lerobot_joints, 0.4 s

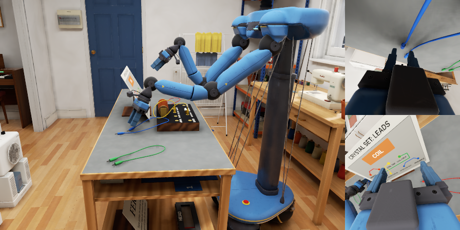R joints 0 34 120 0 -109 22, 645 -215 270, 71 0 -70, -27 -93 -27, 94. L joints -3 45 58 -12 -76 -156, 782 225 45, 46 17 -87, -36 93 0, 32. Torso joints 589. Base. Camera 701 1490 493, -10 -95 -31, -100 10 1
{"right_j1.pos": -0.1, "right_j2.pos": 34.5, "right_j3.pos": 120.2, "right_j4.pos": -0.2, "right_j5.pos": -109.1, "right_j6.pos": 22.3, "right_grip.pos": 100, "left_j1.pos": -2.8, "left_j2.pos": 44.9, "left_j3.pos": 58.4, "left_j4.pos": -11.7, "left_j5.pos": -76.2, "left_j6.pos": -155.8, "left_grip.pos": 34, "t1.pos": 589.1, "forward.pos": 0.0, "left.pos": 0.0, "turn_left.pos": 0.0}

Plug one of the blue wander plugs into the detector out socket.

{"right_j1.pos": -0.1, "right_j2.pos": 34.5, "right_j3.pos": 120.2, "right_j4.pos": -0.2, "right_j5.pos": -109.1, "right_j6.pos": 22.3, "right_grip.pos": 100, "left_j1.pos": -3.1, "left_j2.pos": 44.1, "left_j3.pos": 55.5, "left_j4.pos": -12.7, "left_j5.pos": -72.2, "left_j6.pos": -154.7, "left_grip.pos": 34, "t1.pos": 589.1, "forward.pos": 0.0, "left.pos": 0.0, "turn_left.pos": 0.0}
